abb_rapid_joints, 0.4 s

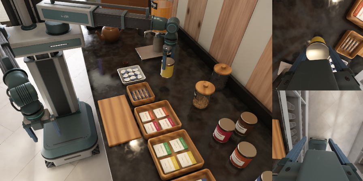R joints -20 117 178 0 -90 20, 705 66 141, 0 0 -100, 0 -100 0, 80. L joints 57 144 119 0 -90 -25, 415 728 141, 0 0 -100, 53 -85 0, 70. Torso joints 791. Camera 1242 268 828, -68 22 -70, 31 95 0
T_ROB_R: MoveAbsJ [-19.7,116.7,178.3,0.0,-90.1,19.7], vmax, fine, tool0;
T_ROB_R: g_MoveTo 80.0;
T_ROB_L: MoveAbsJ [56.7,144.5,119.3,-0.2,-89.7,-24.8], vmax, fine, tool0;
T_ROB_L: g_MoveTo 70.1;
Set_torso [790.7];

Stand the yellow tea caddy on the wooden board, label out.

T_ROB_L: MoveAbsJ [47.0,119.3,95.0,0.0,-90.1,-2.7], vmax, fine, tool0;
T_ROB_L: g_MoveTo 60.2;
